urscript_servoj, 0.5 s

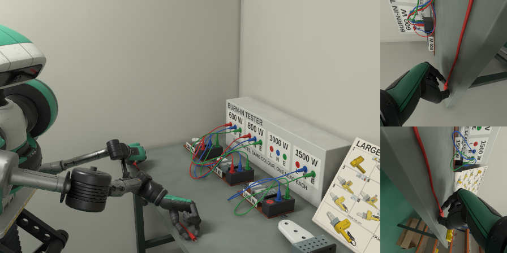R joints 80 -3 -111 71 21 -86 54, 558 30 811, 33 -68 -65, 91 41 4, 8, tips 13 30 125, 15 63 126, 6 43 74, -10 40 66, -21 39 60. L joints -16 14 24 119 -30 -68 1, 318 560 812, -29 70 -65, -90 -42 -6, 8, tips 13 -30 124, 15 -62 125, 6 -43 74, -10 -40 66, -22 -39 59. Torso joints 254. Base. Camera 568 -1074 1559, -1 94 -34, 100 0 -2
servoj([1.3991, -0.0578, -1.9327, 1.2386, 0.3613, -1.5069, 0.9472]) # right
rq_move(233) # right
set_thumb([0.013, 0.030, 0.125]) # right
set_index([0.015, 0.063, 0.126]) # right
set_middle([0.006, 0.043, 0.074]) # right
set_ring([-0.010, 0.040, 0.066]) # right
set_little([-0.021, 0.039, 0.060]) # right
servoj([-0.2821, 0.2424, 0.4140, 2.0817, -0.5201, -1.1807, 0.0153]) # left
rq_move(234) # left
set_thumb([0.013, -0.030, 0.124]) # left
set_index([0.015, -0.062, 0.125]) # left
set_middle([0.006, -0.043, 0.074]) # left
set_ring([-0.010, -0.040, 0.066]) # left
set_little([-0.022, -0.039, 0.059]) # left
set_torso([0.254])
set_base([0.000, 0.000, 0.0000])

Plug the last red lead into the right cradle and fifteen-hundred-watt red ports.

servoj([1.3651, -0.0518, -1.9007, 1.2249, 0.3191, -1.5060, 0.9249]) # right
rq_move(255) # right
set_thumb([0.015, 0.040, 0.124]) # right
set_index([0.017, 0.051, 0.125]) # right
set_little([-0.021, 0.039, 0.059]) # right
servoj([-0.2802, 0.2411, 0.4113, 2.0691, -0.5242, -1.1714, 0.0221]) # left
rq_move(255) # left
set_thumb([0.015, -0.037, 0.124]) # left
set_index([0.016, -0.054, 0.126]) # left
set_little([-0.021, -0.039, 0.060]) # left
set_base([0.000, 0.000, -0.0002])
